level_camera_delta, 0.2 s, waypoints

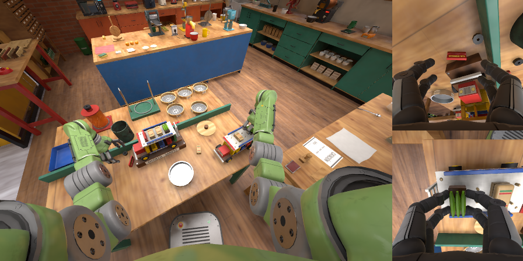R 350 673 513, 2 100 0, -87 1 -49, 25, tips 18 -20 145, 18 21 145, -18 21 145, -18 -20 146. L -471 716 362, 27 96 1, -2 0 100, 88, tips 19 52 147, 18 -52 147, -18 -52 147, -18 52 147. Base. Camera 846, 0 80 60, 100 0 0

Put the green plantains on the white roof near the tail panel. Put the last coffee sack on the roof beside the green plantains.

R500504500500500500485t501527486i499459476m499459477r499540476 L500500500500500500501t500500500i500501500m500500500r500500500 B500500500
